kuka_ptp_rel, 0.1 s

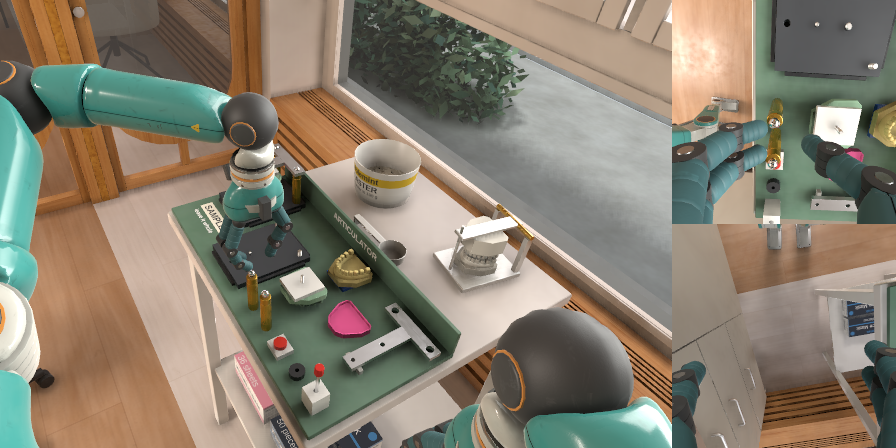R joints 123 52 -73 100 112 -97 -12, 436 -55 1081, 0 0 -100, 0 100 0, 126, tips 0 -75 146, 12 74 147, -12 74 147. L joints 97 108 -72 117 -73 87 41, 388 409 1001, 1 0 -100, 99 16 1, 28, tips 0 23 146, 12 -22 146, -12 -22 146. Torso joints 437. Camera 238 -143 1553, 35 68 -65, 91 -40 7

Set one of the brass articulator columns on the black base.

L: PTP_REL {A1 -1.21, A2 0.22, A3 -0.65, A4 0.80, A5 -0.80, A6 -1.78, A7 0.12}
L: GRIP(27.3)
